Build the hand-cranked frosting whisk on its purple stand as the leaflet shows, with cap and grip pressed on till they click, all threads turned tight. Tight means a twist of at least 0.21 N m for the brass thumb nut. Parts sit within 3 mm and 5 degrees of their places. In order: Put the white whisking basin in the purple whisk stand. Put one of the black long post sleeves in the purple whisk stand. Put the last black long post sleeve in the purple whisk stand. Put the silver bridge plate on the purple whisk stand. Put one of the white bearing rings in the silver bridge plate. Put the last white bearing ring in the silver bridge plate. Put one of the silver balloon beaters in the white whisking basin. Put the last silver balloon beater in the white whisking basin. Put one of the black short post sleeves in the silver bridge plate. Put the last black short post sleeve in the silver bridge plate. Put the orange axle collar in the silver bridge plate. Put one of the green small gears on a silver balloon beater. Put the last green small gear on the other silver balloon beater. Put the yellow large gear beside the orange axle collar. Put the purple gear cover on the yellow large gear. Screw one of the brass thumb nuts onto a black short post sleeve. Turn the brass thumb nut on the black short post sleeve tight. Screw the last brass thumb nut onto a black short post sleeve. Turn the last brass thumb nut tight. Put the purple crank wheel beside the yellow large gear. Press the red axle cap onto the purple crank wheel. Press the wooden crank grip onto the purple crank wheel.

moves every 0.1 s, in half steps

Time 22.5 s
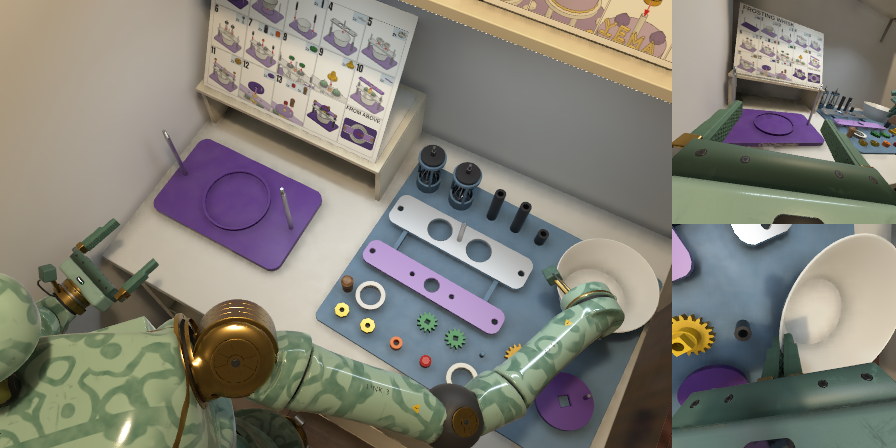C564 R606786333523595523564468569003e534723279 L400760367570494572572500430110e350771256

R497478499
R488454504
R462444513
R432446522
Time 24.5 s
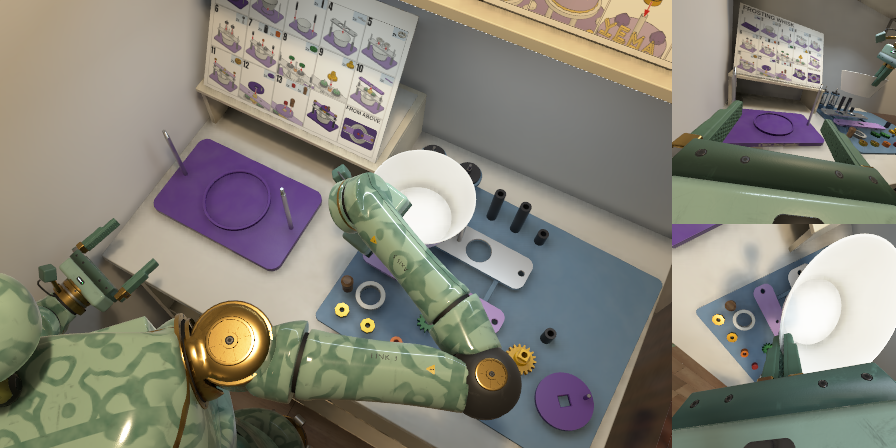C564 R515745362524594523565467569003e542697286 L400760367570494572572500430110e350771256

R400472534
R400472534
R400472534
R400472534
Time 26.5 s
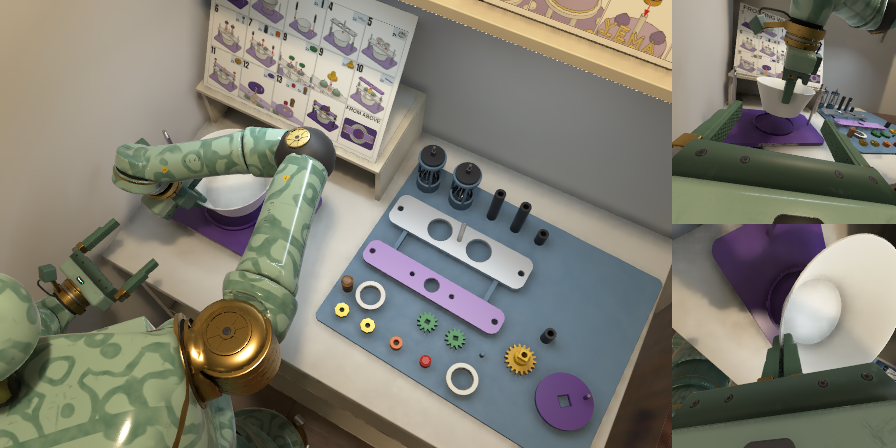C564 R426770391523595523565468569003e484700372 L400760367570494572572500430110e350770256

R487564505e477520503
R493540504e485512501
R499518503
R501504502
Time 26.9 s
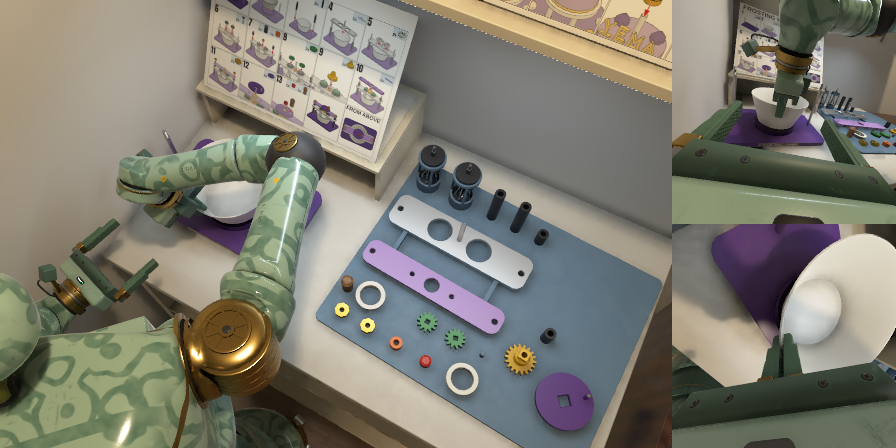C564 R424778392522595523565468569003e480704373 L400760367570494572572500430110e350770256

hold
R502498499502500499500
hold
R500500500
R499504503
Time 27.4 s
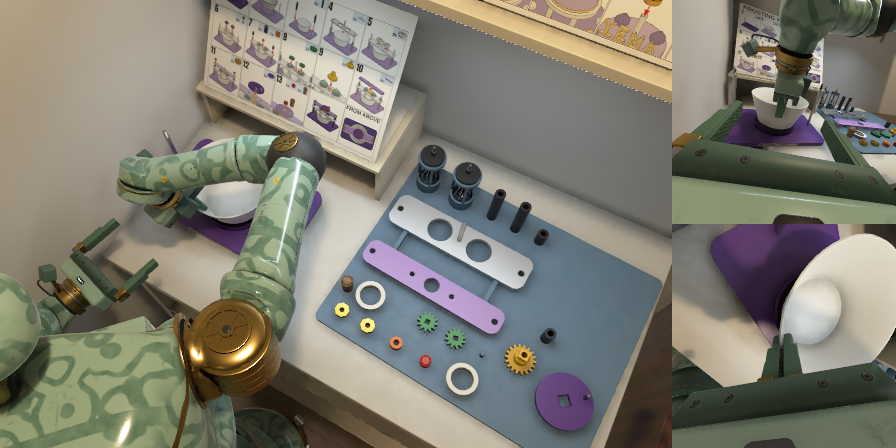C564 R424778392522594524565467569003e480704373 L400760367570494572572500430110e350770256

R499510503501498497500
R498514501
R500516500
R500516500
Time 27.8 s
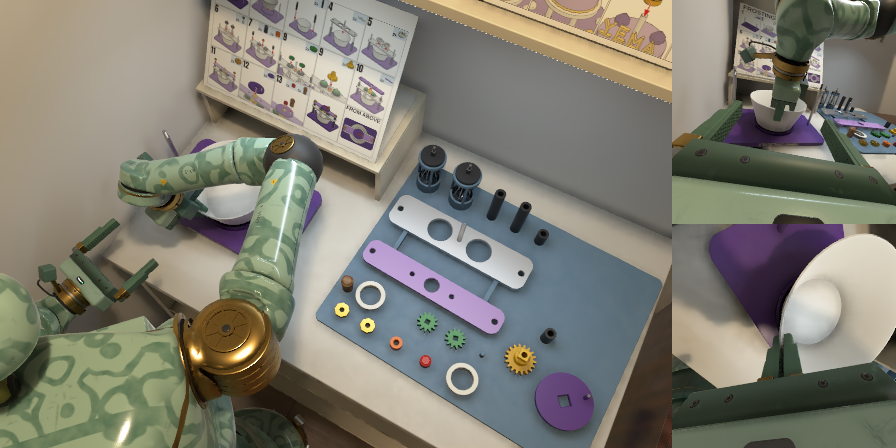C564 R424781393523594524564467569003e479706373 L399760367570494572572500430110e350770256

R500514500
hold
hold
hold
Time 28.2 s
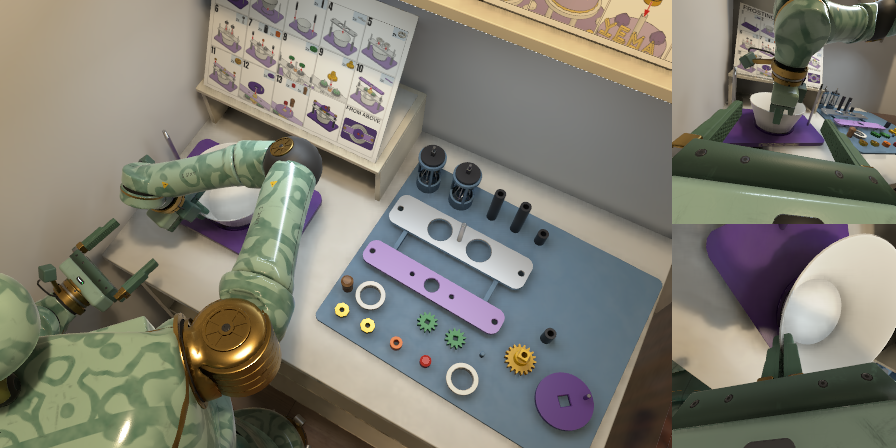C564 R424783393523594524564466569003e479707373 L400760367570494572572500430110e350770256

R501500497500500500524
hold
hold
R500498500
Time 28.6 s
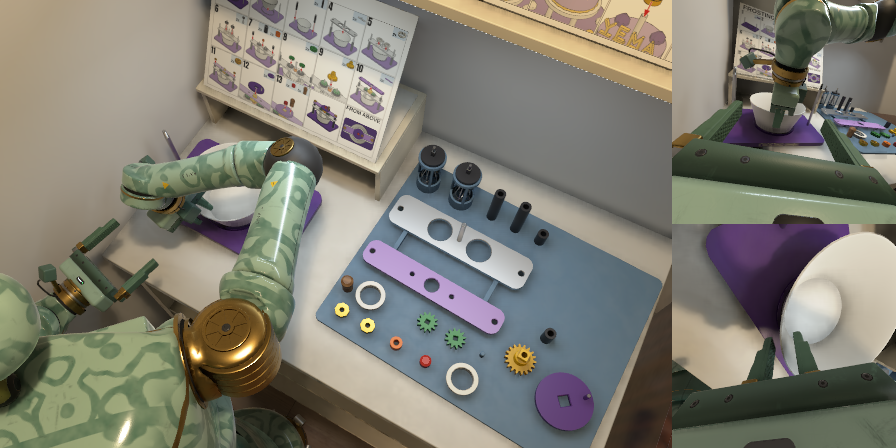C564 R424783393523594524564467569027e479707372 L400760367570494572572500430110e350770256

R500494500
R495476494
R490456489
R492444484500502500500
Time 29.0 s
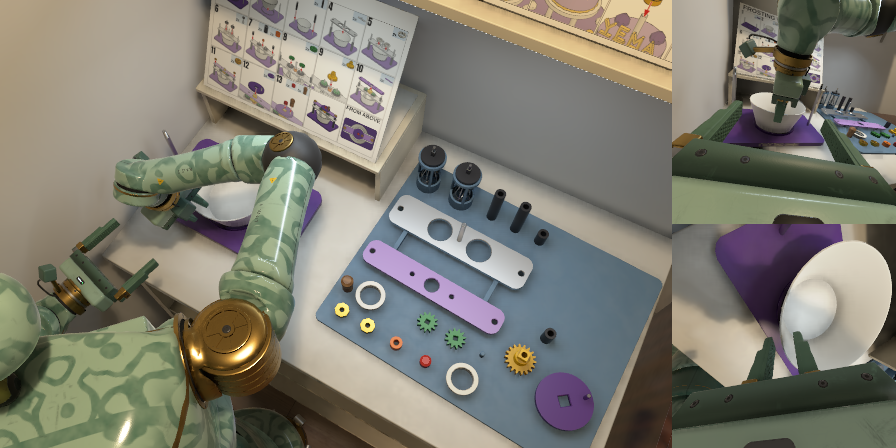C564 R423777391523594524564467569027e479704373 L400760367570494572572500430110e350770256

R503442480501502502500
R542454476501506506500
R581472474500510509515
R601482473501512511500
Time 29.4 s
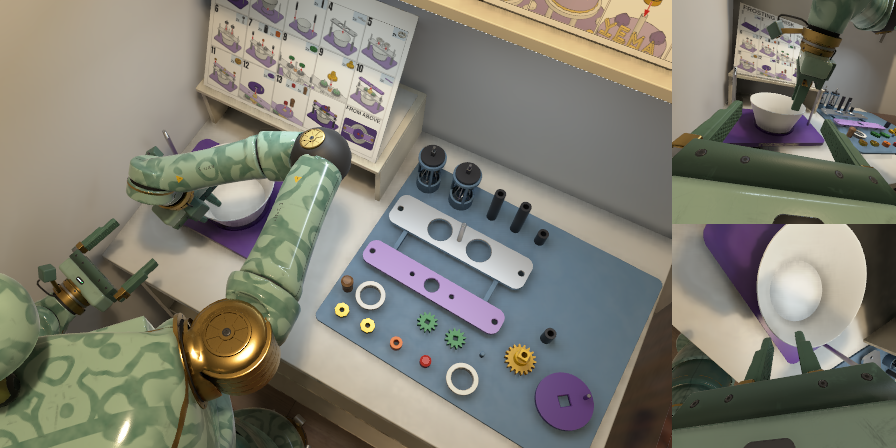C564 R434768386519595524569470565042e490698371 L400760367570494571572500430110e350770256

R603484473503514510500
R603486473503514510500
R605490477503512510500
R609492480503512510500
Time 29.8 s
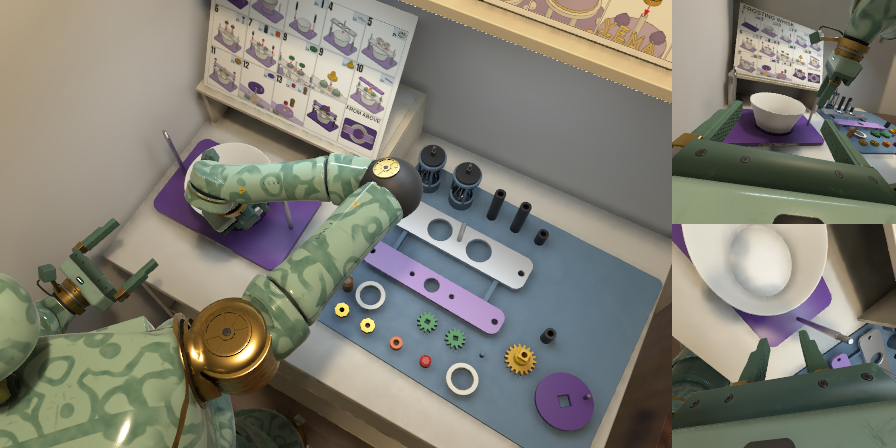C564 R457765381513596525578474558042e516697356 L399760367570494571572500430110e350770256

R608492482505512509500
R607492485505512509500
R606494488505512509500
R607494494505514509500
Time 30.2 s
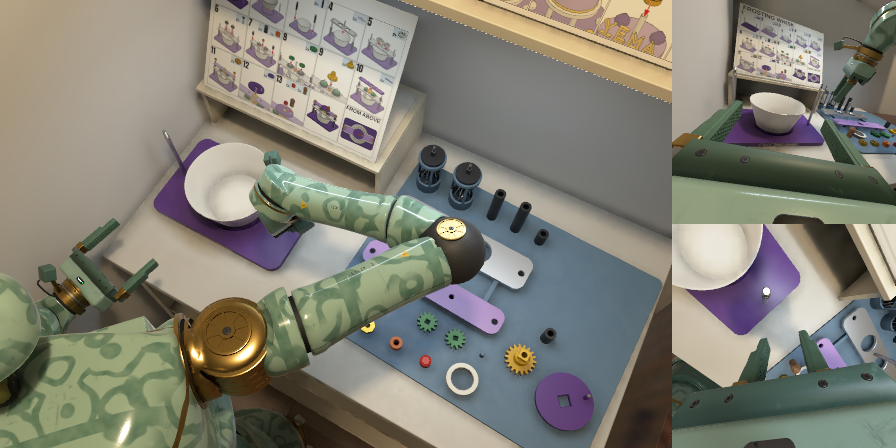C564 R481764378508596527584479549042e535695330 L400760367570494571572500430110e350770256

R608494496505514509500
R608496500506512511500e530494388
R607496503506512511500e516500401
R607498506507512510500e507502418
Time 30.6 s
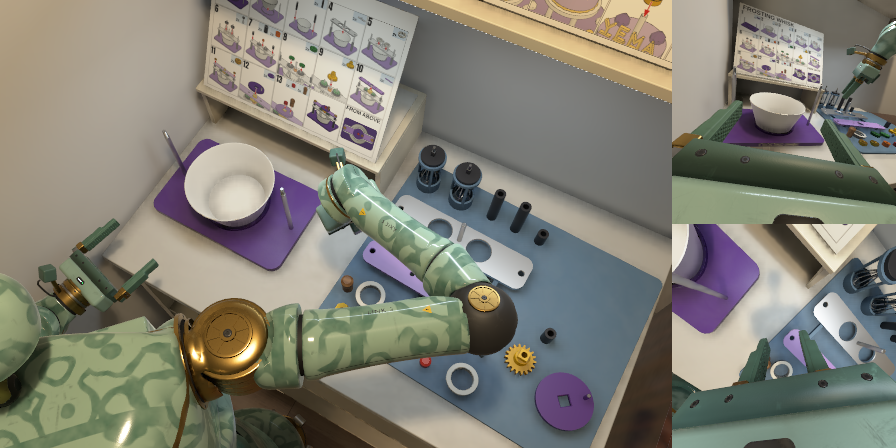C564 R505763378503595530590484540042e542693306 L400760367570494571572500430110e350770256

R608500509506512508500e503500433
R608500514506512508500e500502453
R606502517507512510500e499506464
R607504519507512510500
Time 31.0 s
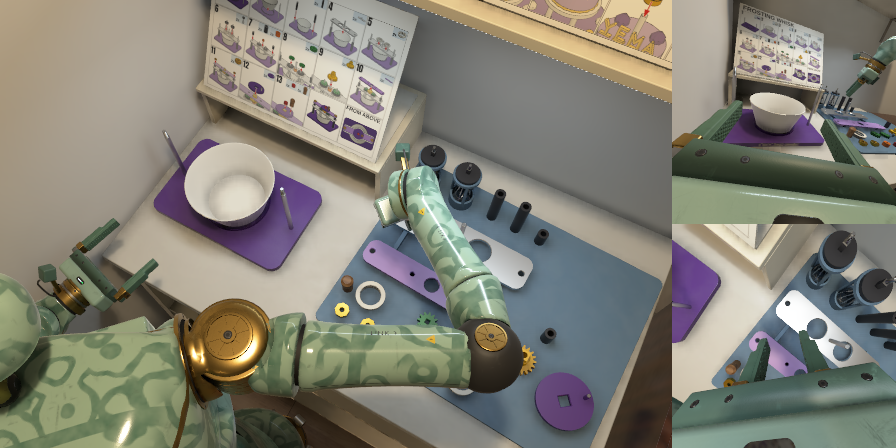C564 R529764381499594535594489531042e543694294 L400760367570494571572500430110e350770256

R606504522508514507500
R604504527508514507500
R603506530508512507500e501518520
R604508532508512507500
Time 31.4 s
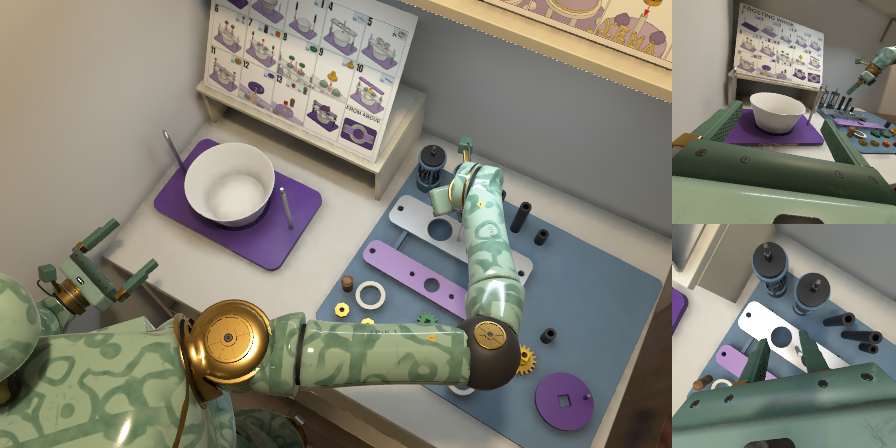C564 R552765387497592540597494522042e542696295 L400760367570494572572500430110e350770256

R601510533508512507500
R593510535508512507500
R583510534507510505500
R563506526506508503500
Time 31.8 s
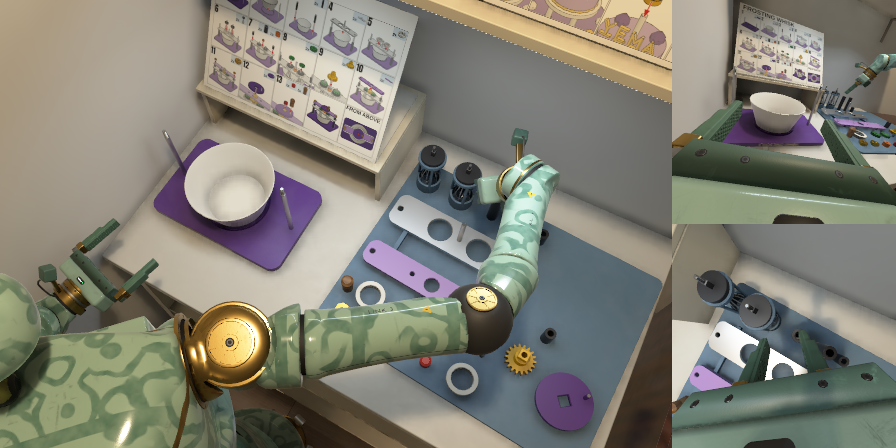C564 R572768394495589545599499514042e542698307 L400760367570495572572500430110e350770256

R539502518
R518500509502502499500
hold
hold
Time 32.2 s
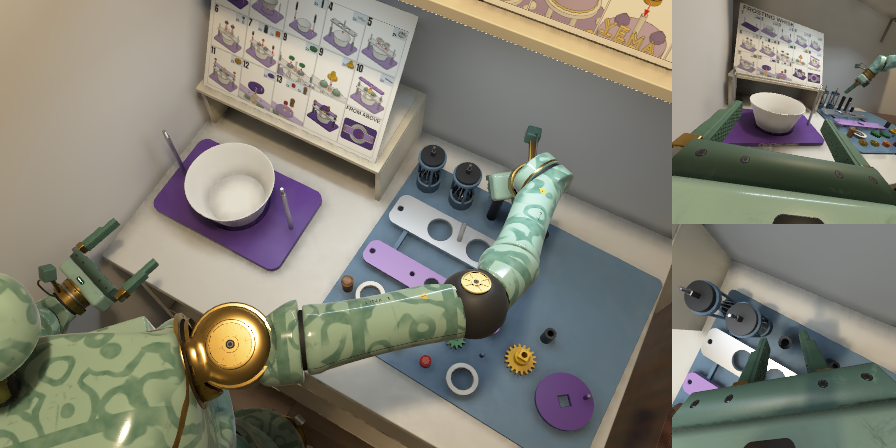C564 R576768395495588546599499512042e541698312 L400760367570494572572500430110e350770256

hold
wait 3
R498498501
hold
R497500499
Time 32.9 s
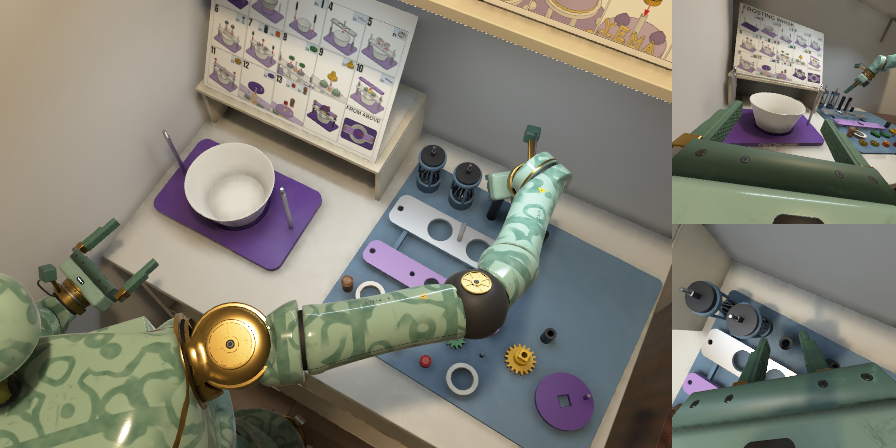C564 R576768396495588546599499512042e541698312 L400760367570494572572500430110e350770256

hold
hold
R500512500
R499526498
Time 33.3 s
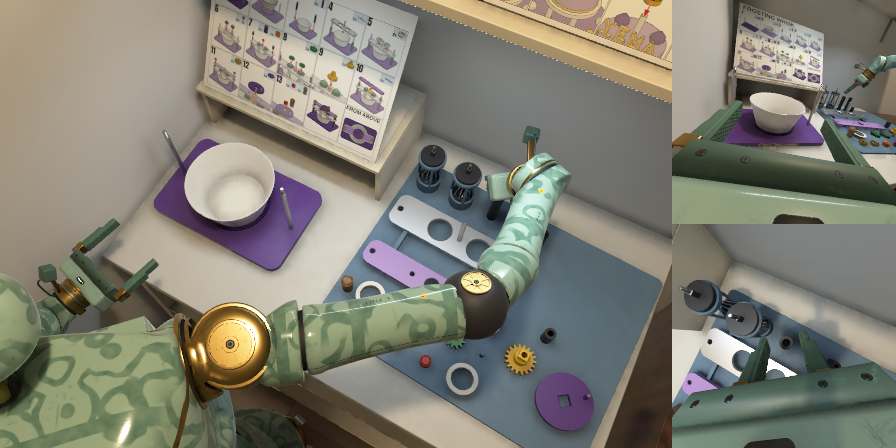C564 R575769396495589546599499512042e541698312 L400760367570494572572500430110e350770256

R499532498501500502500
R499534498
R502528499
R500518500
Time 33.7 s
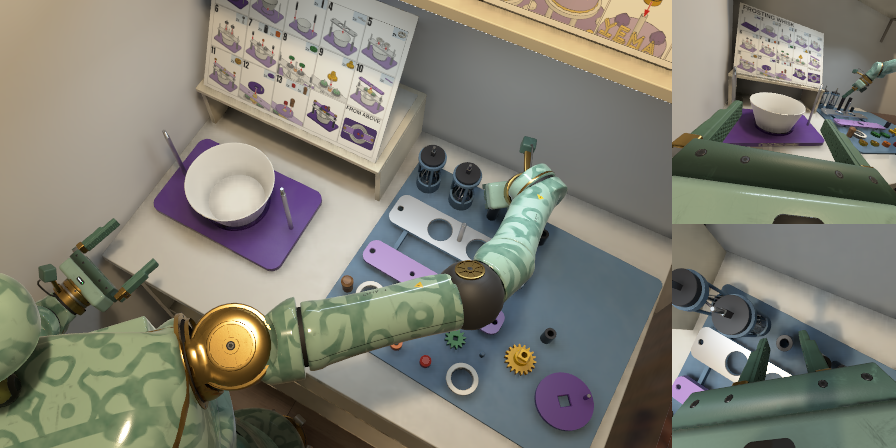C564 R575776395494588547599500512042e540698316 L400760367570494572572500430110e350770256

R499508498
R499502498
hold
hold
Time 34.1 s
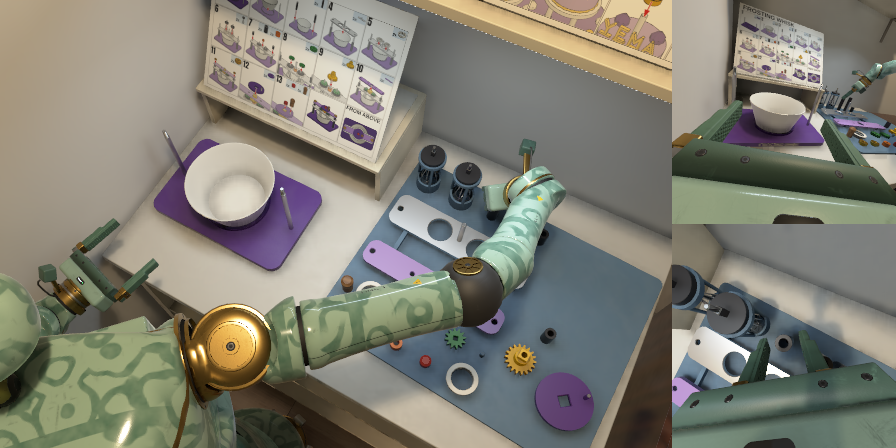C564 R575778395495588547599500512042e540698316 L400760367570494572572500430110e350770256

R500500500500500500460
R500500500500500500460
R500498500500500500470
hold
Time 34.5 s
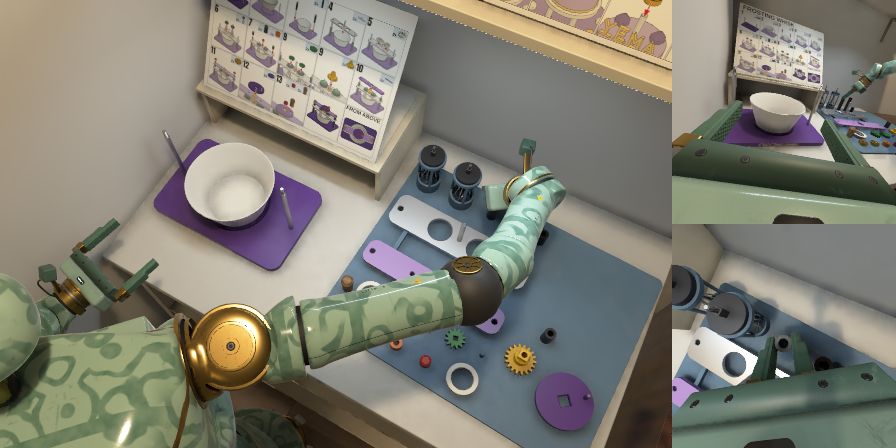C564 R575778395495588547599500512021e540698317 L400760367570494572572500430110e350770256

R499496498
R497478499
R492456497
R465446489
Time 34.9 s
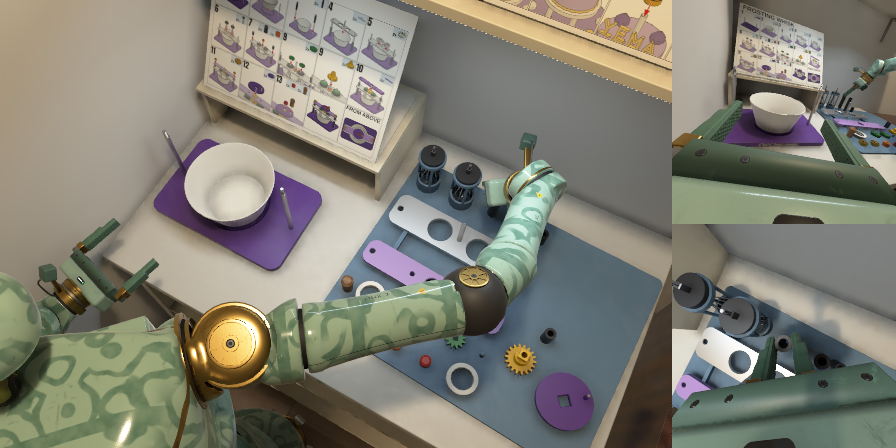C564 R574772395495588547599499512021e541698313 L400760367570494571572500430110e350770256

R436444481
R418448477
R406458475
R402462476e501488450
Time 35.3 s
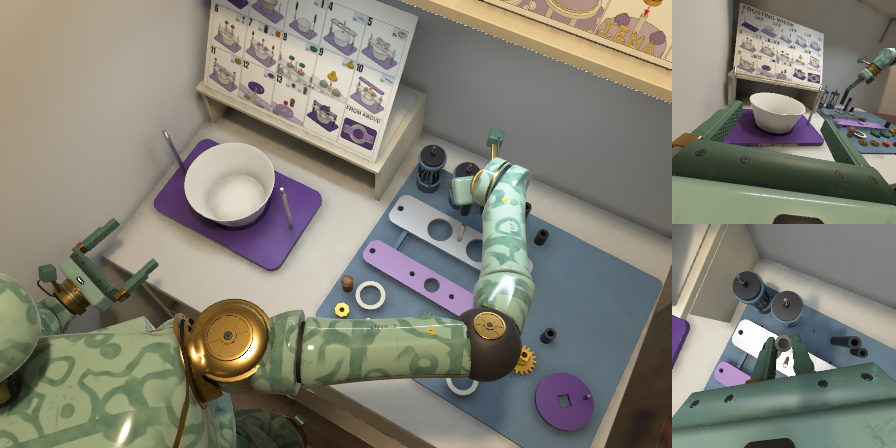C564 R556761390496588547599499512021e543694297 L400760367570494571572500430110e350770256

R400462477e498490458
R400462480e498488470
R399462483498498501500e499488480
R399462487e499490494
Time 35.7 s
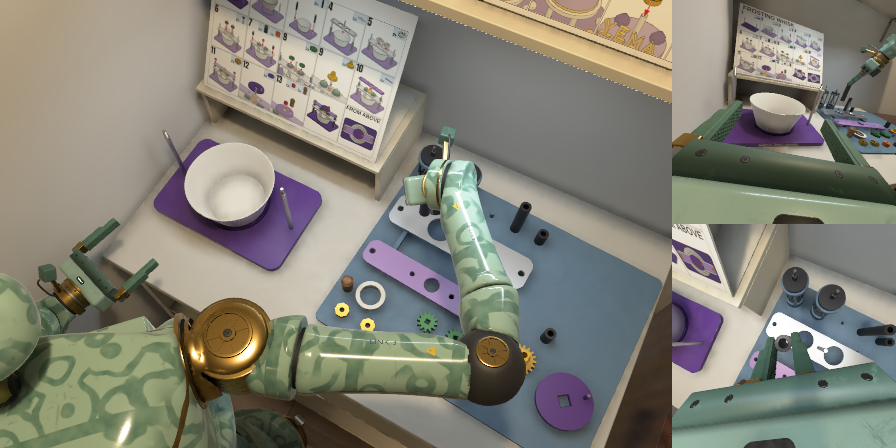C564 R534752386496588547599498512021e542692290 L400760367570494571572500430110e350770256

R401462491e500492500
R400462493e501496511
R399460496e501496524
R399460501e503498537
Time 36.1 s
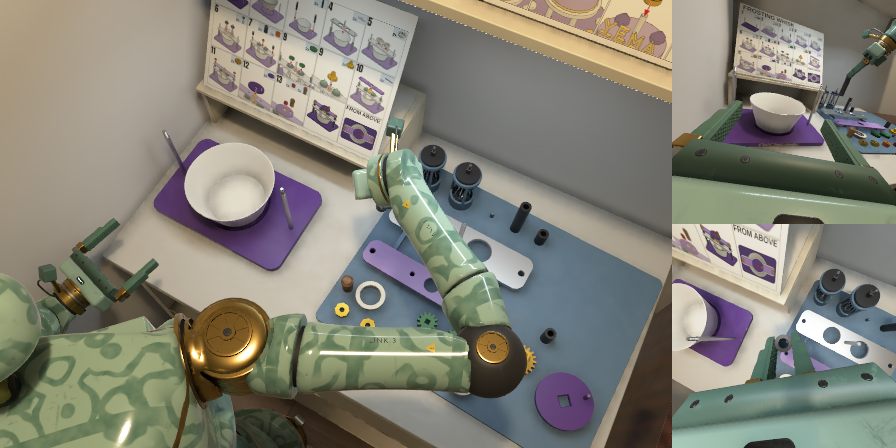C564 R512743385496588547599499512021e542690292 L400760367570494572572500430110e350770256

R400460502e500498552
R401458509e498500566
R402460510
R402458515
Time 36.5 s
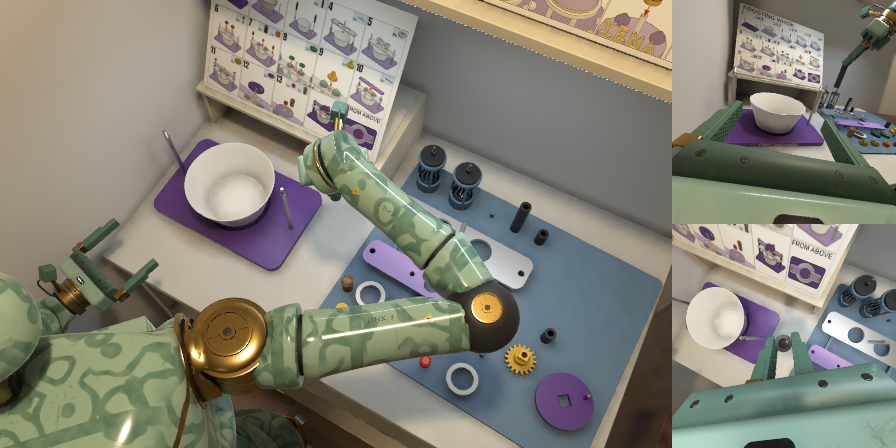C564 R491734387495588547599499512021e542690305 L400760367570494572572500430110e350771256

R403462517
R402466519
R400472525
R400482529
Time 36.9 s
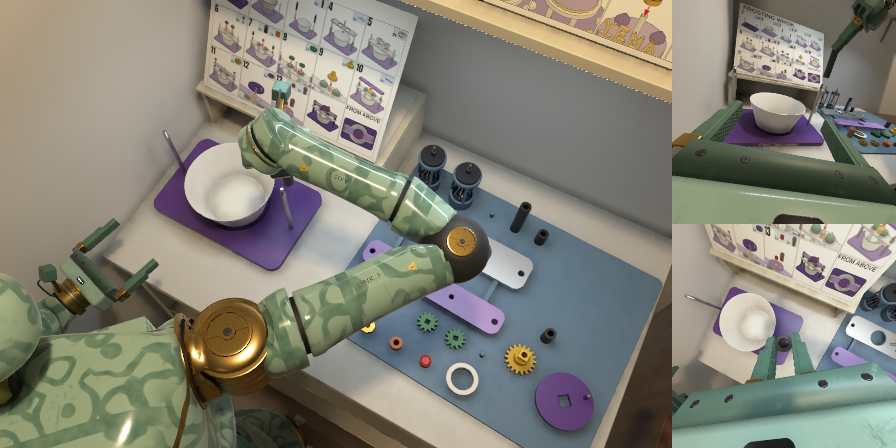C564 R469727392495588547599499512021e536691329 L400760367570494572572500430110e350771256

R399492532e439500608
R401498535
R403500539
R405502543
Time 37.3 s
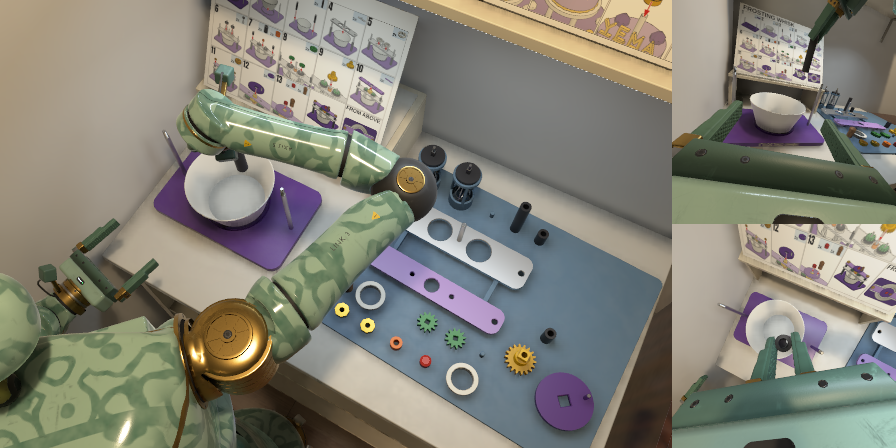C564 R450727399495588547599499512021e520691352 L400760367570494572572500430110e350770256

R406500549
R408500552
R410502553
R412502557
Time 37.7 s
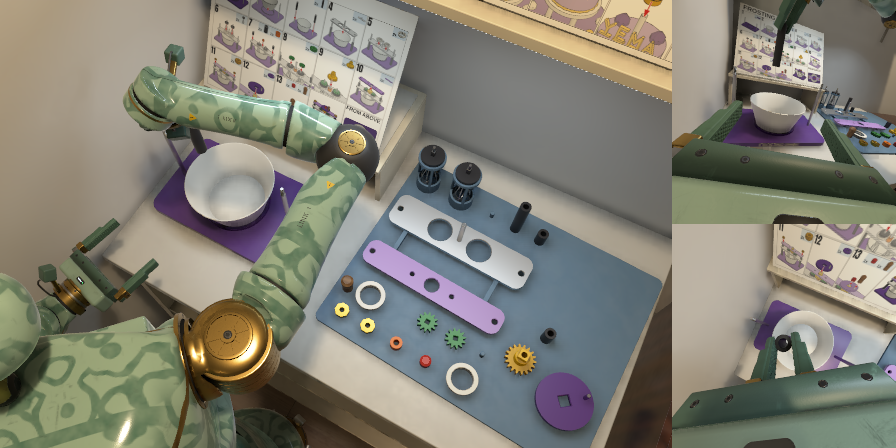C564 R427727412495588547599499512021e500691366 L400760367570494572572500430110e350770256

R415504558
R420508555e418490529
R431510549e431488520
R451510536e452498511
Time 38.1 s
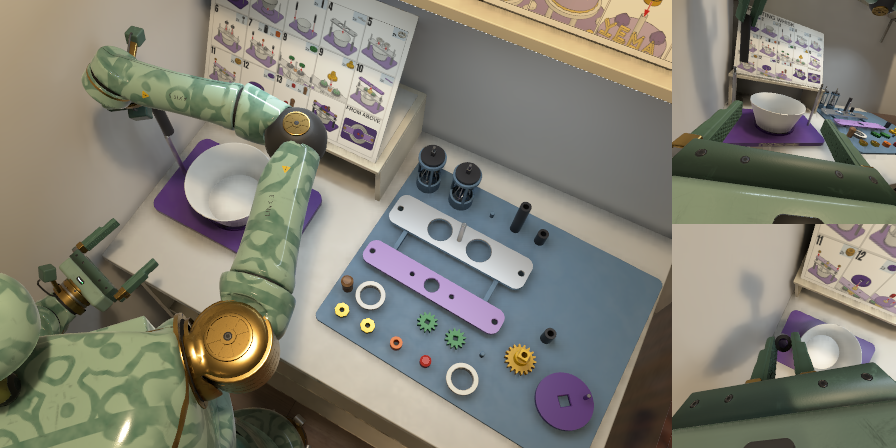C564 R410729424495588547599499512021e482690373 L399760367570494572572500430110e350771256

R472510524
R489506513
hold
R502498499
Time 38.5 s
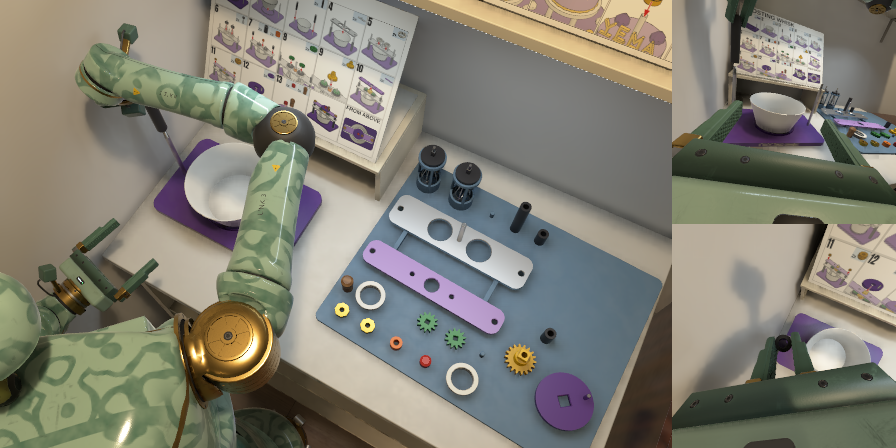C564 R407730426495588547599499512021e477690374 L400760367570494572572500430110e350771256

hold
hold
hold
R502498499
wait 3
R501506497
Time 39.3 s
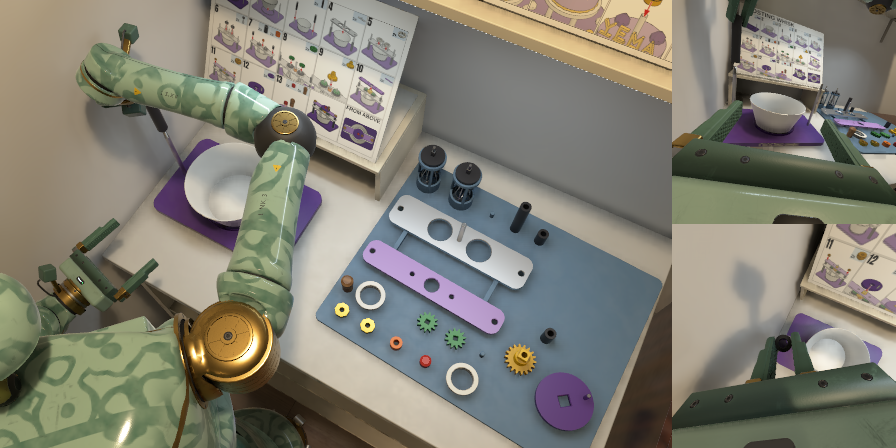C564 R408730426495588547599499512021e478690374 L400760367570494572572500430110e350771256

R501514497501500502500
R502516499
R500518500
R499524498
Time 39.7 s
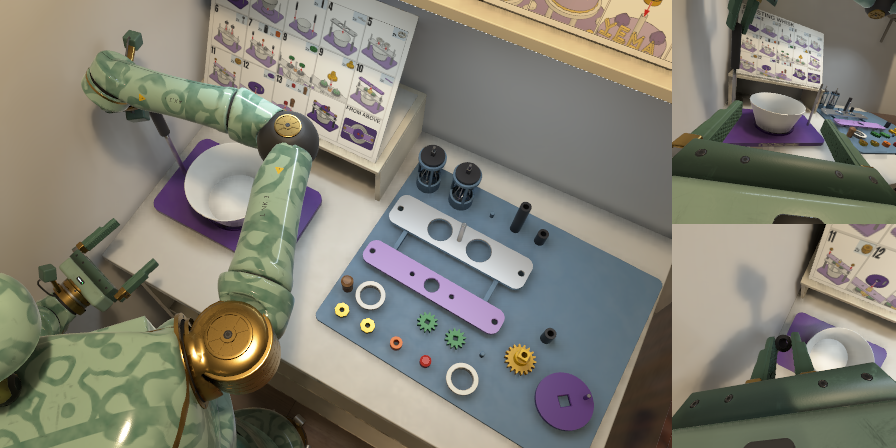C564 R408735426494588548599500512021e478693374 L400760367570494572572500430110e350771256

R499528498502500499500e500506500
R500532500e502500499
R502536499
R502550499
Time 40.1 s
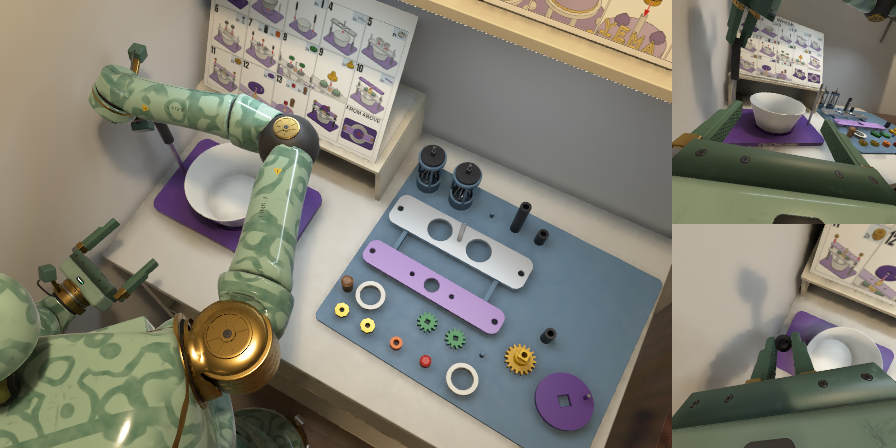C564 R408743426494587548599499512021e478694374 L400760367570494572572500430110e350770256

R500568500
R500578500
R499580498e496536497
R501580497e495528498
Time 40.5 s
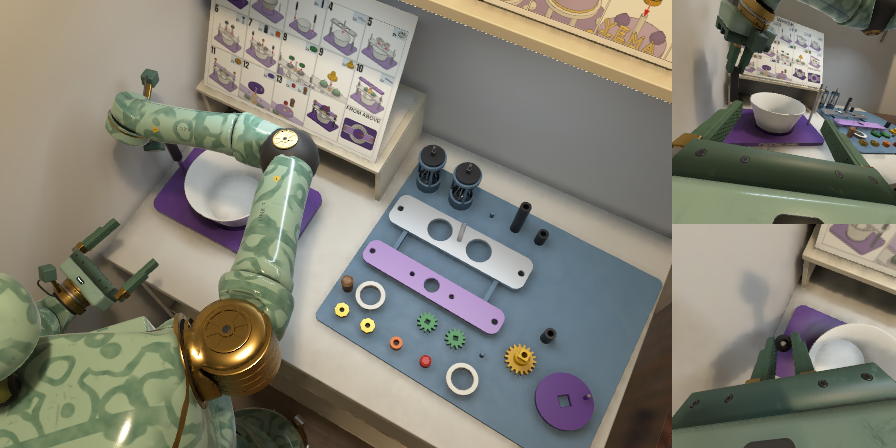C564 R408760426495587548599499512021e478703373 L400760367570494572572500430110e350770256

R501578497e492532497
R502564499
R500548500
R500532500
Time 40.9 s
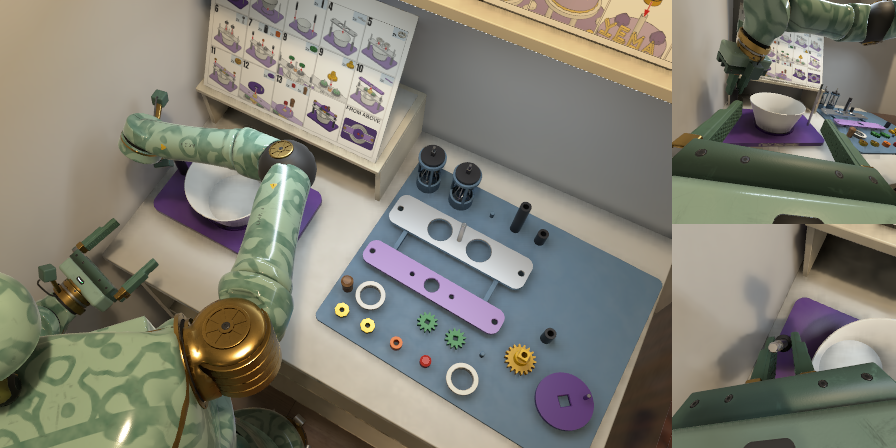C564 R408773426494588548599499512021e476709373 L400760367570494572572500430110e350771256

R501520497
hold
R500502500
hold
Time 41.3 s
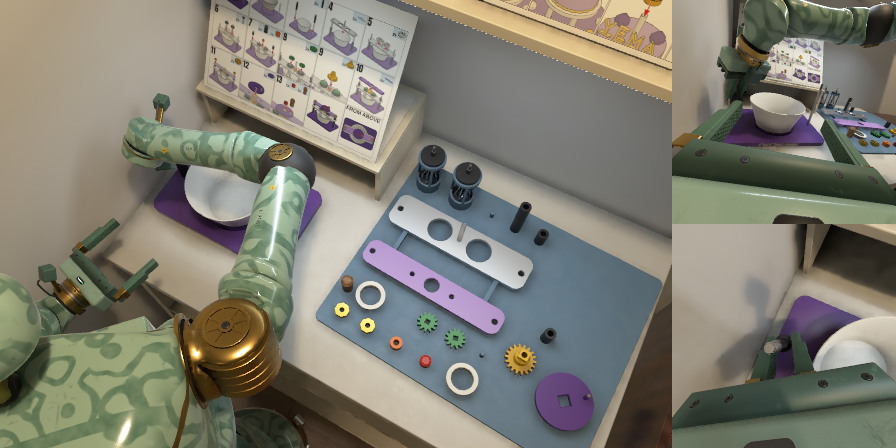C564 R408775426494587548599500513021e476711372 L400760367570494572572500430110e350771256

hold
R500500500500500500513
hold
hold
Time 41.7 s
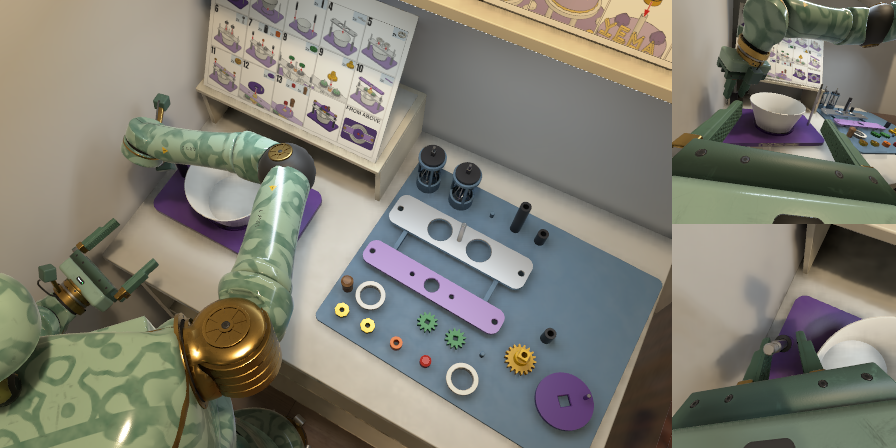C564 R408775426494588548599500512034e476711372 L400760367570494572572500430110e350771256

hold
R501494497
R501474497500502500500
R500450500500504500500
R500424500497506499500
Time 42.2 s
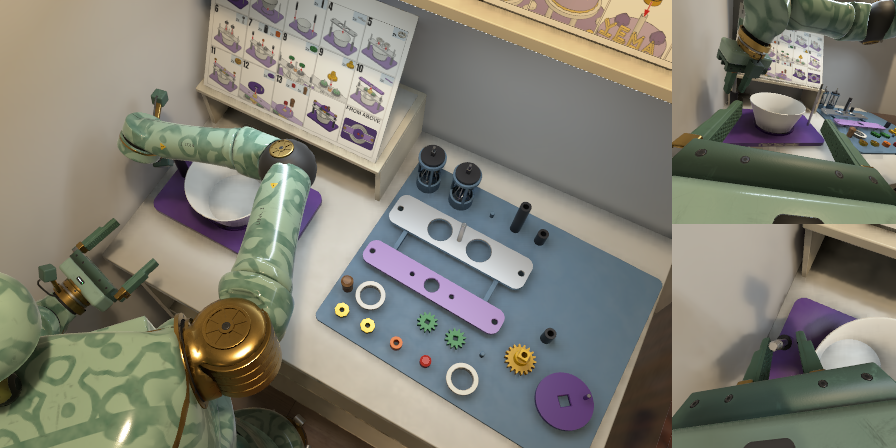C564 R408770426495587548599500511034e476708373 L400760367570494571572500430110e350771256

R502408499497510499500
R509412495496512500500
R520426492496512500500
R545452483497510499500
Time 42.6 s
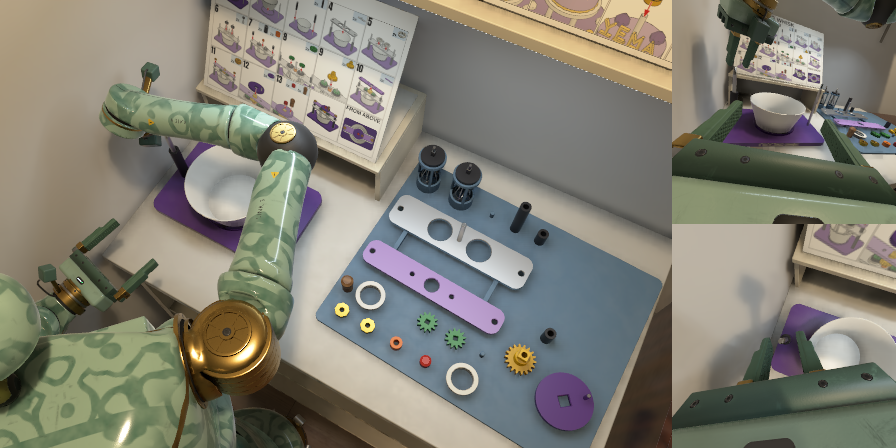C564 R410752425499589546600500503034e478697374 L399760367570494571572500430110e350771256

R569476476497510499508
R590494469496512500500
R603500465496514500500
R608504464495514498500
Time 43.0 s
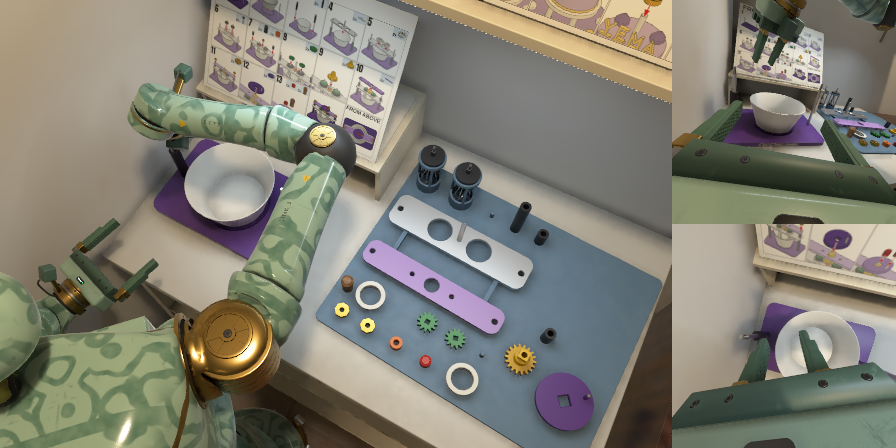C564 R428749418502590544600500494042e495695369 L400760367570494571572500430110e350771256

R608504464495514498500
R608506464496514500500
R609506466496514500500
R610506468496514500500
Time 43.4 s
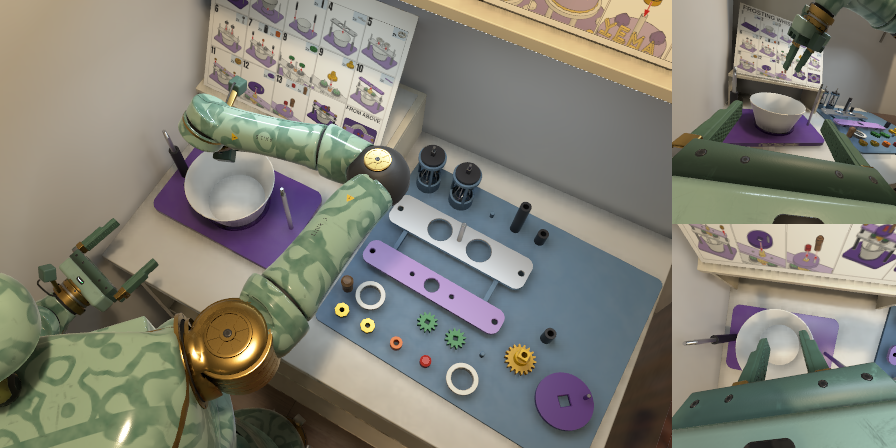C564 R452750411506591541599500484042e514695358 L400760367570494571572500430110e350771256

R610508470496514500500
R610508470496516500500
R609508471496514500500
R607506472496514500500
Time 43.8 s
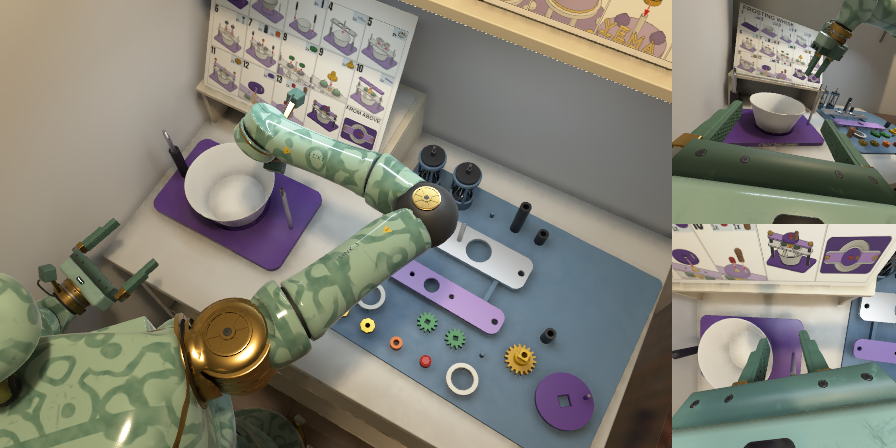C564 R476751404510592538596501474042e529695341 L400760367570494571572500430110e350771256

R608508473496514500500
R608510473496514500500
R609510475496514500500
R608510478496514500500
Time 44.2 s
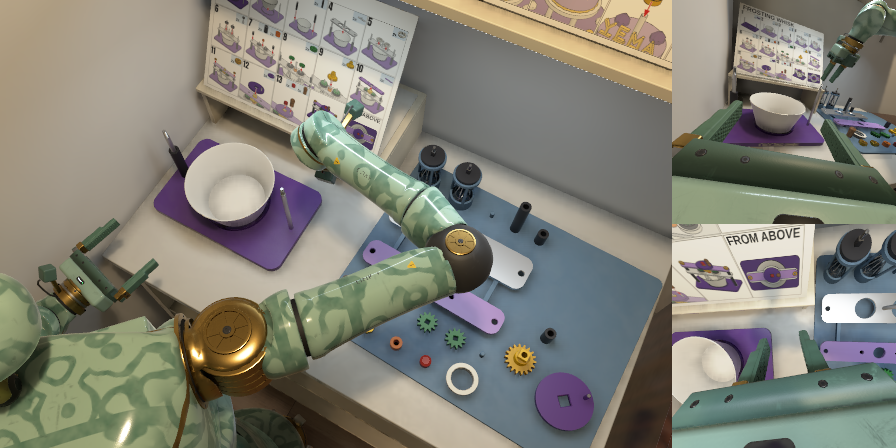C564 R500754399513593533593500464042e538693324 L400760367570494571572500430110e350771256

R607510481496514502500
R607512481496514502500e516498444
R609514480497514499500e513502451
R608514482497514499500
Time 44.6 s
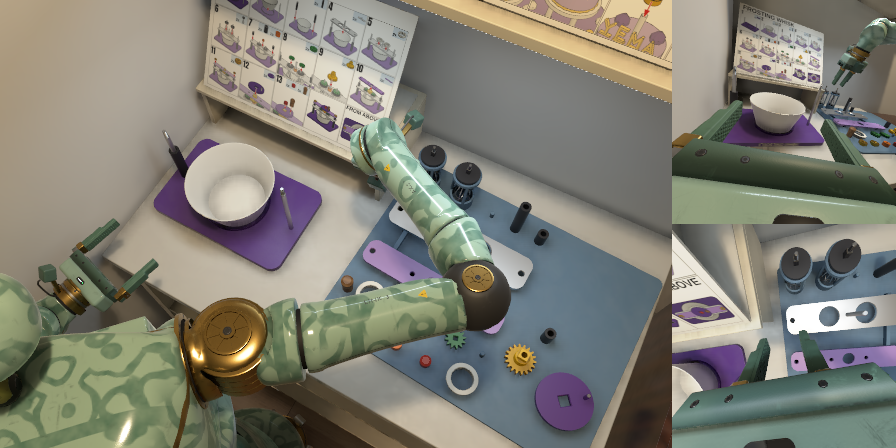C564 R524757394515594529589500454042e541692312 L400760367570494571572500430110e350771256

R608514482496514502500
R608518482496514502500
R607518485498514501500
R606518488498512501500
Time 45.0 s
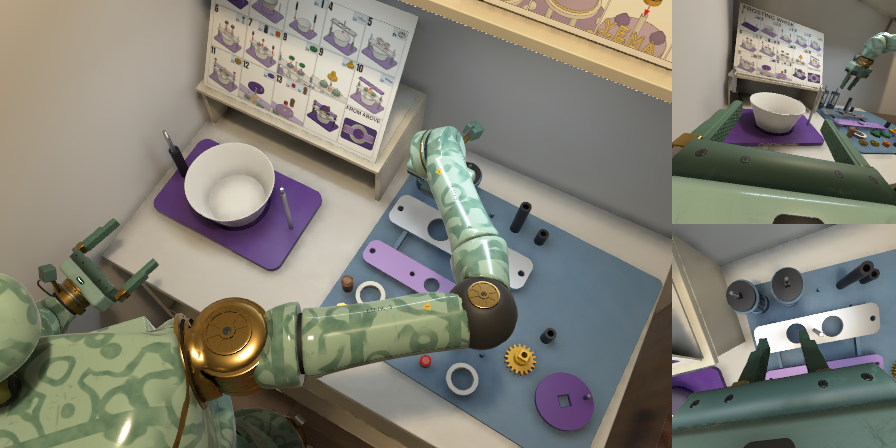C564 R548761391517595525583500445042e542692307 L400760367570494572572500430110e350770256

R607520489498512501500e500508504
R607520489498514501500e499514516
R604520491498514501500
R597520492497512499500
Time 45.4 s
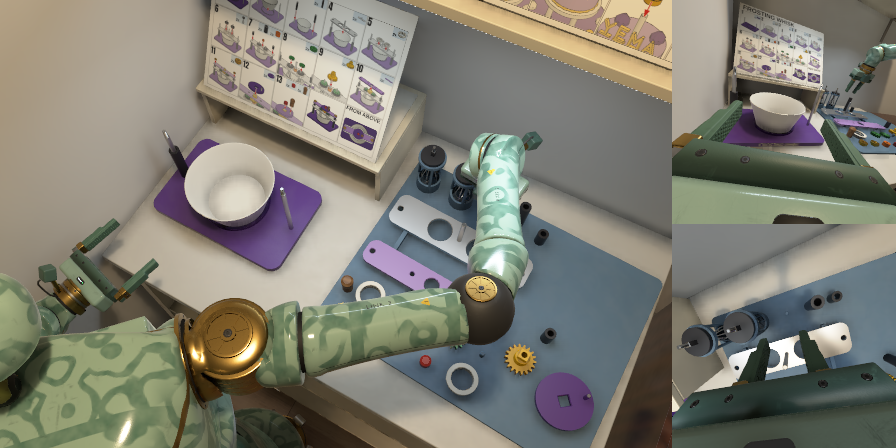C564 R572765388517596521578500437042e542693310 L400760367570494572572500430110e350771256

R588518492497512499500
R565512495498510501500
R542506498500506500500
R521502501
